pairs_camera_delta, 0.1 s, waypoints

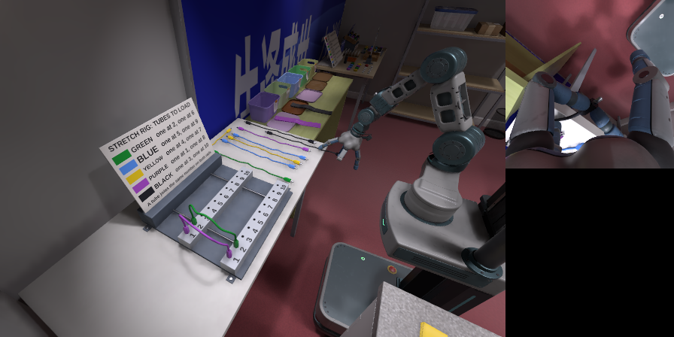R 431 -56 1168, -23 64 73, -49 57 -66, 8, tips 0 -13 127, 97 0 156, 0 14 127, -100 0 155. Base. Camera 1515, 1 -75 -66

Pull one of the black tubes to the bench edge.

position x=-1 y=-1 z=+0 rotation rx=+0.0 ry=+0.1 rz=+0.0 grip=+13 thumb thumb_x=+0 thumb_y=-10 thumb_z=+0 index index_x=+15 index_y=+0 index_z=-8 middle middle_x=+0 middle_y=+8 middle_z=+0 ring ring_x=-15 ring_y=+0 ring_z=-9 | base forward=+0 left=+0 turn_left=+0.0
